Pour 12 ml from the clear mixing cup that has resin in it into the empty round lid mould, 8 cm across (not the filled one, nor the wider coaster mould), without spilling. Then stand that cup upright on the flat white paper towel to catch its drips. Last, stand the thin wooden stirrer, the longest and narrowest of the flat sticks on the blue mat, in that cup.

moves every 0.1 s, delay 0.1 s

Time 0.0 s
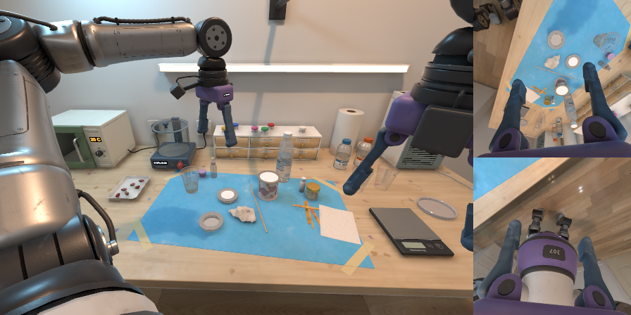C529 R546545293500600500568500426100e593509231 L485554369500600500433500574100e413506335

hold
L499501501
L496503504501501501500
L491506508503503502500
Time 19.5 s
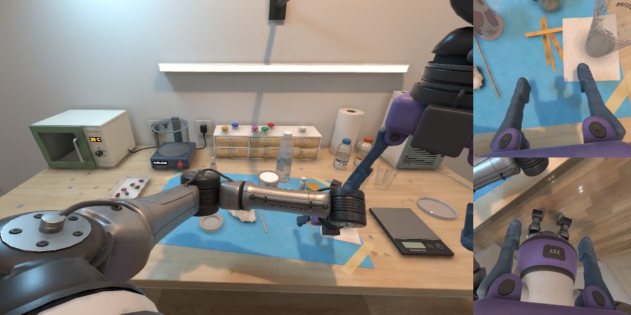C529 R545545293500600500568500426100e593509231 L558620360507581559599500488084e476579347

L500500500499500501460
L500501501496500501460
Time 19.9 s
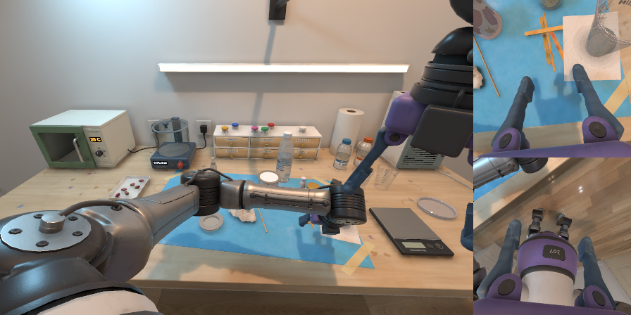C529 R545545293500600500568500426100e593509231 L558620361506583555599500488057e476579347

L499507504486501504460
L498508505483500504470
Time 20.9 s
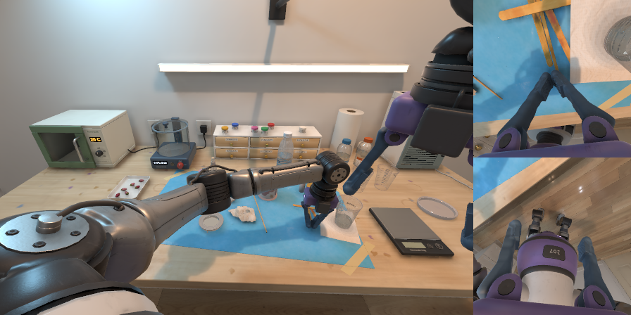C529 R545545293500600500568500426100e593509231 L556628365494600502598507484000e481577346

L500507500
L499507501
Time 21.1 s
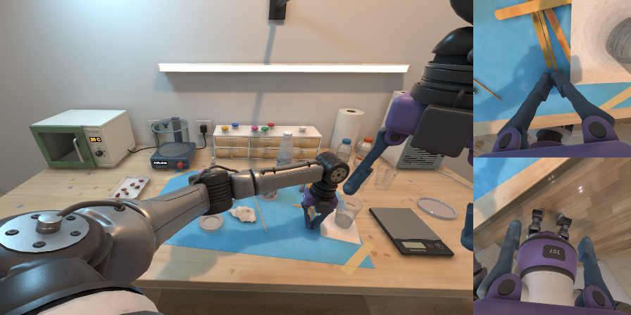C529 R546545293500600500568500426100e593509231 L556629365493600501598507484000e483577346

L499506500
L500505500
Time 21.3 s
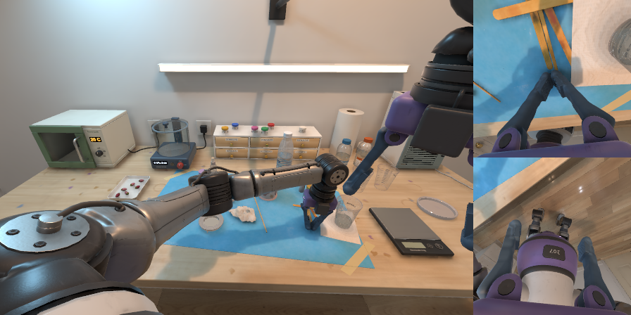C529 R545545293500600500568500426100e593509231 L556630365493600501598507484000e483578345

hold
hold
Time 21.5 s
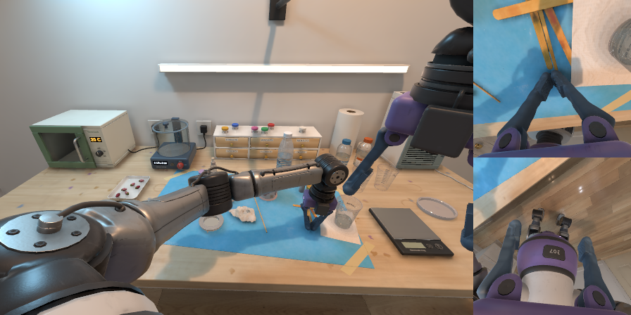C529 R545545293500600500568500426100e593509232 L556630365493600501599507484000e483578346

L501500500
L502496500
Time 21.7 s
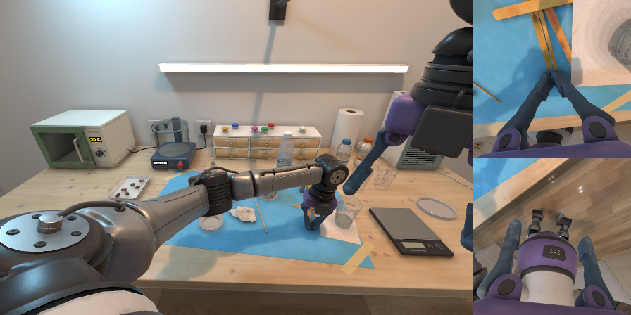C528 R546542302500600500569500428100e595506241 L555627374493600501599507487000e482575352

L502498500
L502502499
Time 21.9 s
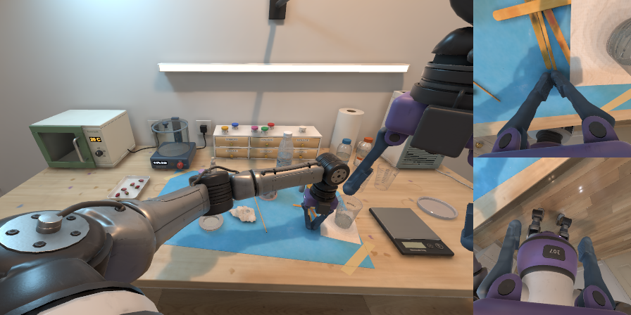C529 R546545293500600500568500426100e593509231 L557629365493600501598507484000e483578345

L501505499
L500505500
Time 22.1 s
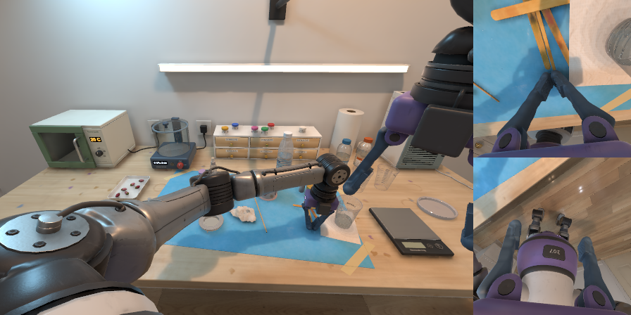C529 R545545293500600500568500426100e593509232 L557630365493600501598507484000e483578345

hold
hold
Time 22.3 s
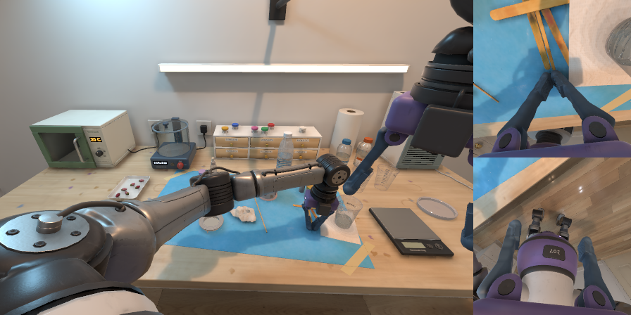C529 R545545293500600500568500426100e593509232 L557630365493600501599507484000e483578345

L501505500
L502505500
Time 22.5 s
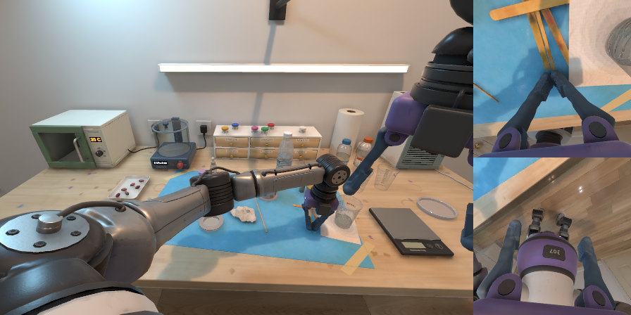C529 R546545293500600500568500426100e593509232 L557630365493600501599507484000e483578345

L503504500
L504505500
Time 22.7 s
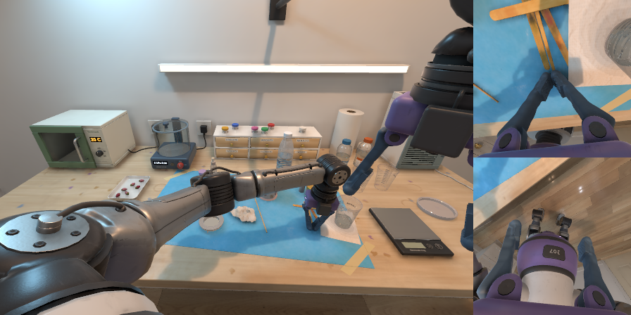C528 R546542302500600500569500428100e595506241 L556627374493600501599507487000e483575352

L504505499
L503505499
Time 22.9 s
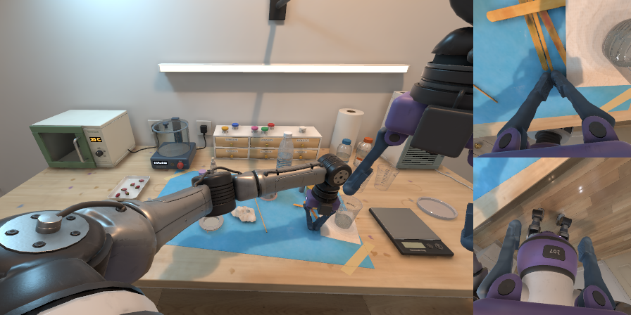C528 R546542302500600500569500428100e595506241 L557627374493600501599507487000e484575352

hold
hold
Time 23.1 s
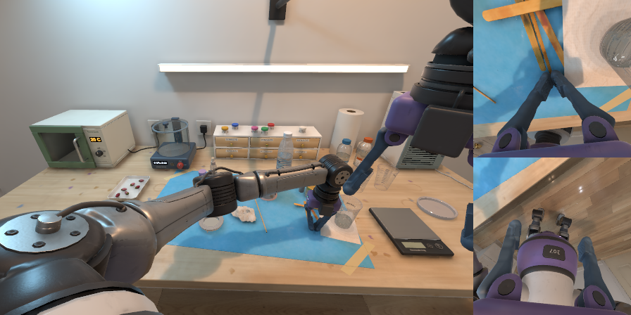C529 R545545293500600500568500426100e593509232 L559630365493600501598507484000e485578344

L500503500500500503500
L501503500500500505500
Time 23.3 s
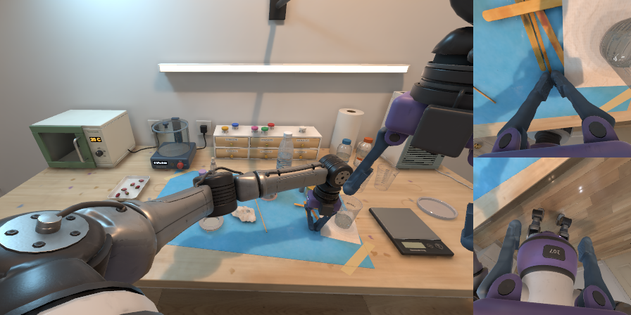C529 R545545293500600500568500426100e593509232 L559630365493600501598507484000e485578344

L501503500501500505500
L502503500501501504500
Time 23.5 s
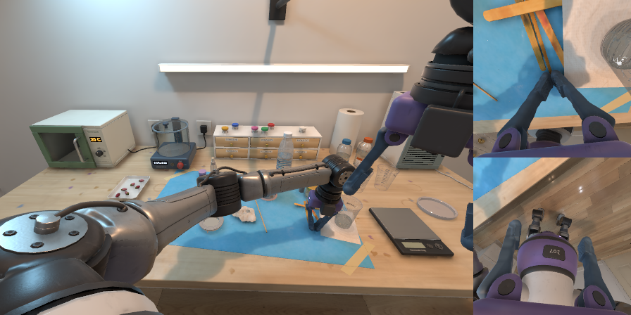C529 R546545293500600500568500426100e593509232 L559630365488599502598512485000e488577344

L503503500
L504503499500500501500
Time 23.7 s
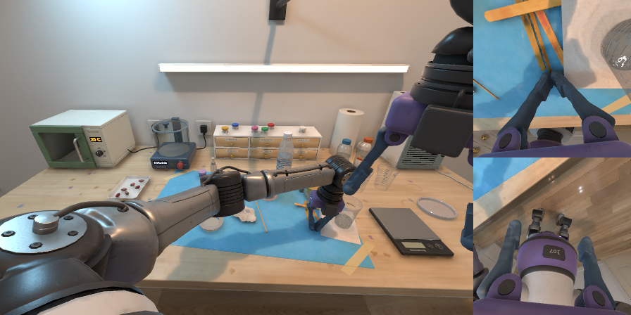C528 R546542302500600500569500428100e595506241 L558627374486599502598515486000e489573350

L503503499500500500500
L503503499500500499500
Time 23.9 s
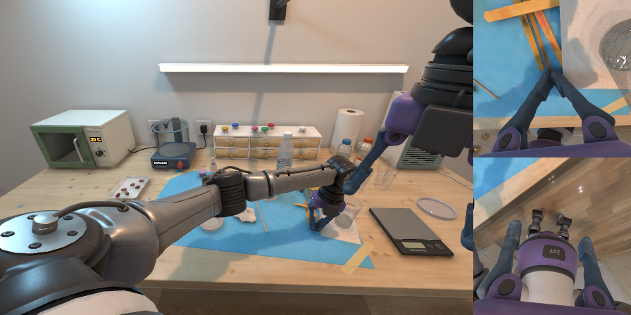C528 R546542302500600500569500428100e595506241 L559627374485599502598515487000e490573350

L502503500500500497500
L500503500499500495500
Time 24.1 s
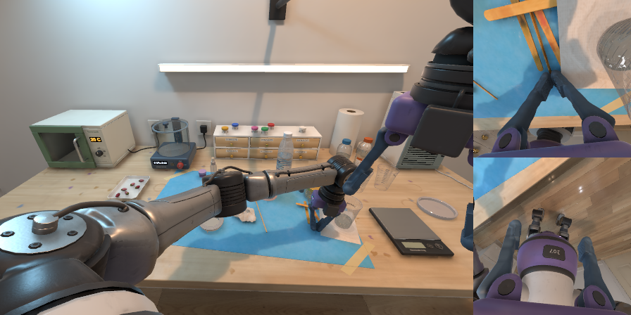C529 R546545293500600500568500426100e593509232 L561630365486599502598514484000e491576342

L499504500499500493500
L499504500499500492500
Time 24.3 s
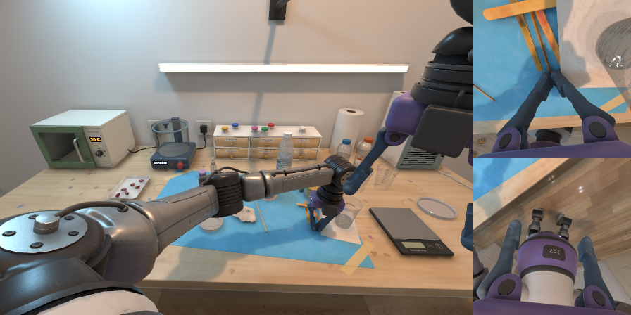C529 R545545293500600500568500426100e593509232 L560630365491600501598509484000e489577343

L499504500499500493500
L500503500499500495500
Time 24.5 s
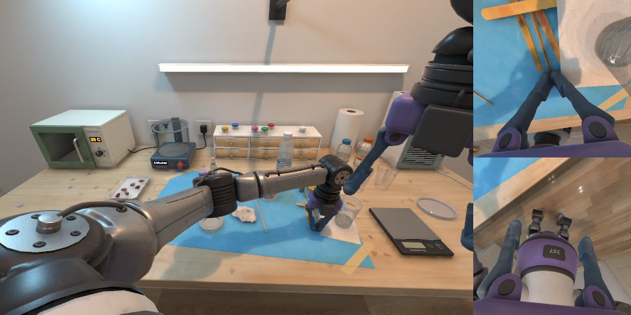C529 R546545293500600500568500426100e593509232 L560630365497600501599503484000e485578344

L500503500499500497500
hold
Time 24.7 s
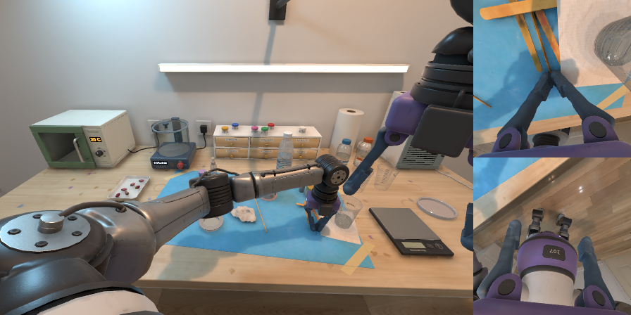C529 R546545293500600500568500426100e593509232 L561631365500600500599500484000e483579345

hold
L500500500500500501500
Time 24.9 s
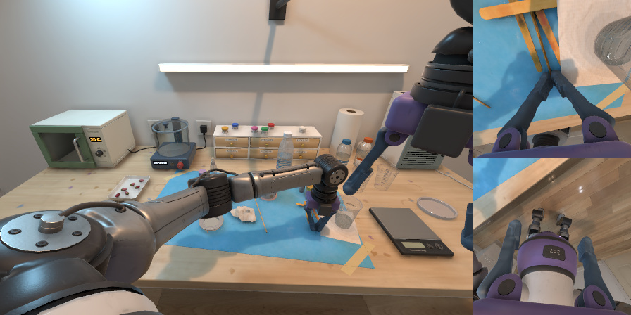C529 R546545293500600500568500426100e593509232 L561631365501600500599499484000e482579345

L499497500
L499494499498500498500
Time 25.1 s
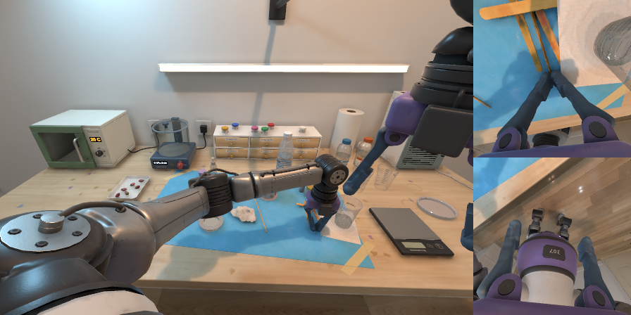C529 R546545293500600500568500426100e593509231 L560630364500600500599500484000e482579345

L500492498495499496500
L500492497492499493500
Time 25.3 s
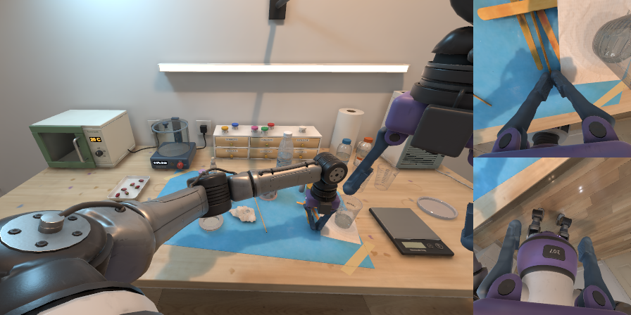C529 R545545293500600500568500426100e593509231 L560629364502600498599497484000e482579345

L499491495490499490500
L499488494488499488500
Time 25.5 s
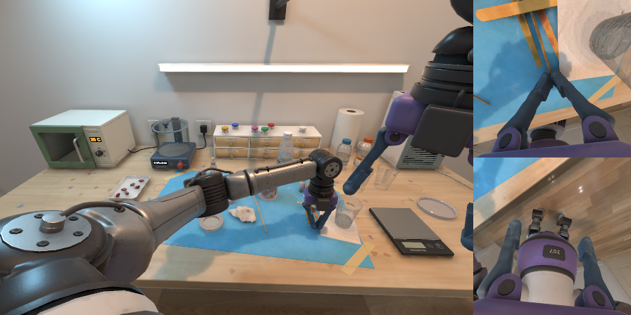C529 R546545293500600500568500426100e593509231 L560627363508599491598490485000e480579346

L499486494487498488500
L500487494487497488500
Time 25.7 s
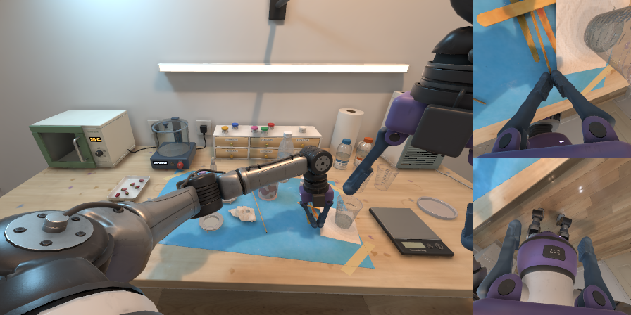C529 R545545293500600500568500426100e593509231 L560624362518597482597480488000e476581346

L501487495487496488500
L501487496486494489500
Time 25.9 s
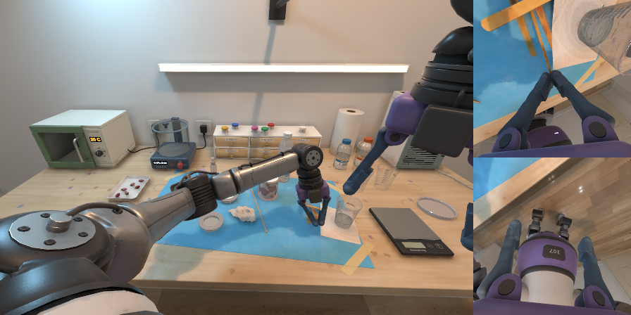C529 R545545293500600500568500426100e593509231 L560621361527593473595470493000e472582347

L501487496486493489500
L501487497487492489500
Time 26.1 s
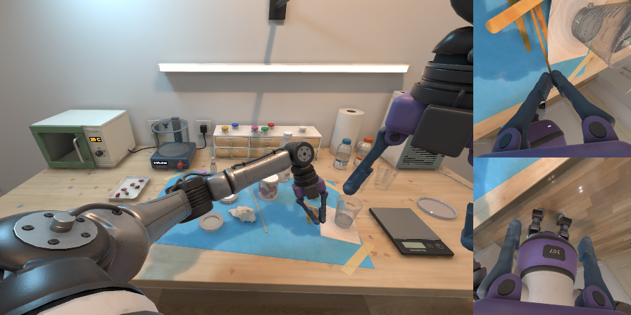C529 R545545293500600500568500426100e593509231 L560618360536587465593462501000e469584347

L502487498487492490500
L503488499487491490500
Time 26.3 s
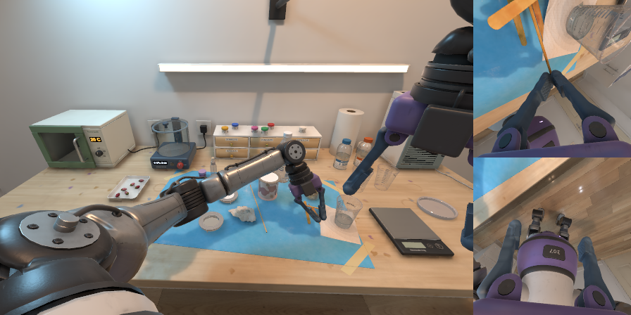C529 R545545293500600500568500426100e593509231 L560615359545579459589456511000e466586346

L505488501488490491500
L506488504488489492500
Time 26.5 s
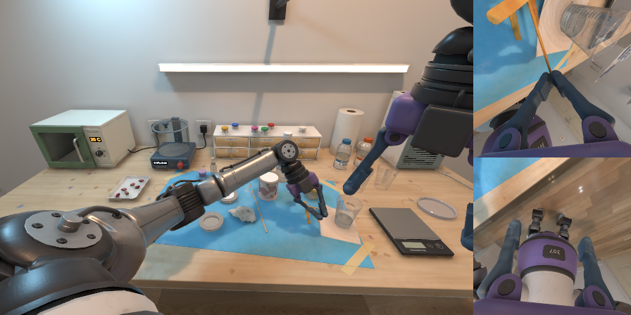C529 R546545293500600500568500426100e593509231 L561612359553572455584451522000e464588345

L507489506488488493500
L508489506489487494500e493505497
